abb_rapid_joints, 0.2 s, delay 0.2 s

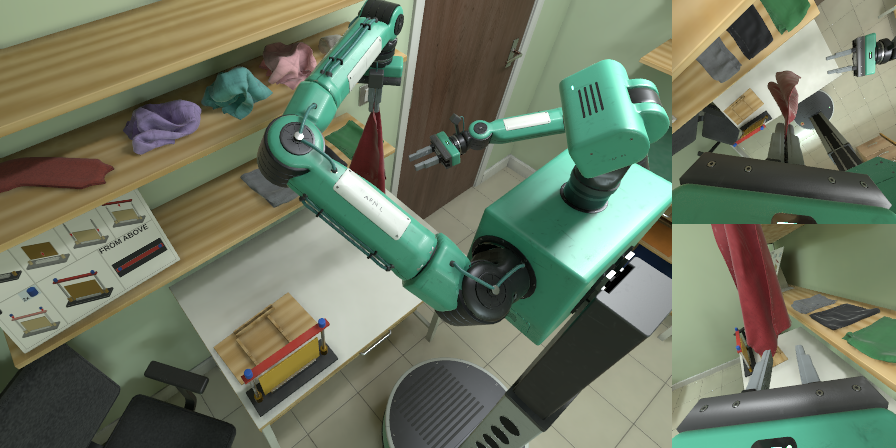R joints 56 63 -79 117 139 -15 -75, 540 -128 493, 35 90 -25, 93 -36 -1, 34. L joints 120 23 -92 91 117 -99 23, 549 56 775, 1 0 -100, -72 -70 -1, 2. Torso joints 929. Base. Camera -85 673 1405, 50 -39 -77, -63 -78 -1
T_ROB_R: MoveAbsJ [55.6,63.3,-78.6,117.1,139.4,-14.7,-74.9], vmax, fine, tool0;
T_ROB_R: g_MoveTo 33.8;
T_ROB_L: MoveAbsJ [120.2,23.4,-92.2,90.8,117.2,-99.0,23.3], vmax, fine, tool0;
T_ROB_L: g_MoveTo 1.9;
Set_torso [929.4];
Set_base [0.0,0.0,0.0];

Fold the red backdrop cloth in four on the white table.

T_ROB_R: MoveAbsJ [56.7,62.3,-80.0,117.2,138.2,-12.6,-73.5], vmax, fine, tool0;
T_ROB_L: MoveAbsJ [121.0,23.2,-93.2,91.0,118.1,-98.6,32.9], vmax, fine, tool0;
T_ROB_L: g_MoveTo 0.0;
